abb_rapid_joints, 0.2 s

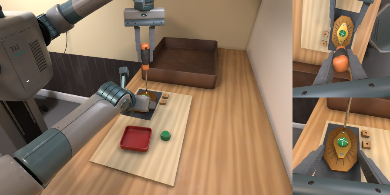R joints 76 51 -79 116 -82 45 -21, 583 -67 829, 16 76 -63, 98 -20 0, 88. L joints 116 14 -96 85 -65 93 -11, 595 0 993, 0 0 -100, -99 -14 0, 33. Torso joints 523. Base. Camera 674 -622 1256, -10 81 -58, 99 11 -2
T_ROB_R: MoveAbsJ [76.4,50.6,-78.9,115.5,-82.1,45.0,-20.7], vmax, fine, tool0;
T_ROB_R: g_MoveTo 87.6;
T_ROB_L: MoveAbsJ [116.3,13.5,-95.6,85.1,-65.0,92.9,-11.2], vmax, fine, tool0;
T_ROB_L: g_MoveTo 32.7;
Set_torso [523.0];
Set_base [0.0,0.0,0.0];

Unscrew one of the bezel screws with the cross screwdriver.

T_ROB_R: MoveAbsJ [76.4,50.5,-78.9,115.5,-82.1,45.0,-20.5], vmax, fine, tool0;
T_ROB_R: g_MoveTo 77.6;
T_ROB_L: MoveAbsJ [113.0,13.7,-90.8,84.9,-68.4,96.5,-46.2], vmax, fine, tool0;
T_ROB_L: g_MoveTo 0.0;
